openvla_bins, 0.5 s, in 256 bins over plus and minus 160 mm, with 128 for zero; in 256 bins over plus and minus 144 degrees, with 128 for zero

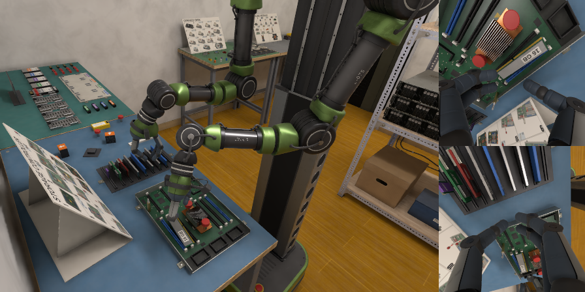R -248 36 945, -2 80 60, 91 -23 35, 11, tips 0 -15 146, 12 14 147, -12 14 147. L -121 193 795, -12 78 61, -20 59 -79, 38, tips 0 26 129, 12 -29 131, -12 -29 131. Base. Camera 702, 7 -82 -57

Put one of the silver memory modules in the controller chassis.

128 128 128 128 128 128 23 128 128 128 128 128 128 128 128 128 133 142 120 126 140 133 69 128 128 129 128 129 128 128 129 128 128 128 128
